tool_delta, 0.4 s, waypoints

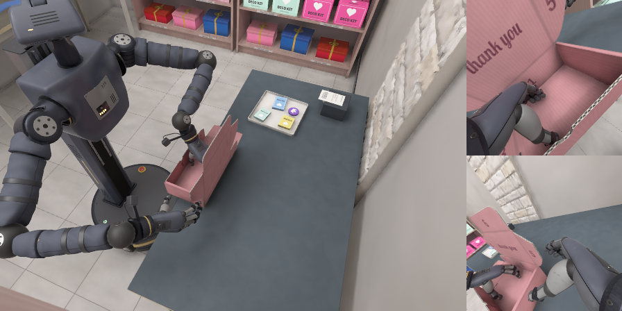R -157 836 439, 21 50 84, 97 0 -24, 90, tips 15 -6 124, 21 99 126, 4 99 125, -13 99 122, -28 99 105. L -126 970 659, -4 100 -9, -78 3 62, 80, tips 15 1 124, 21 -94 126, 4 -93 125, -12 -95 121, -28 -96 107. Base. Camera 987, 1 80 60, 100 -1 0

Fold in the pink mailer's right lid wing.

R501502504500500500499t500500500i500500500m500500500r500500500l500501499 L499501510500502499499t500499501i500500500m501496501r500500500l500500500 B499500500
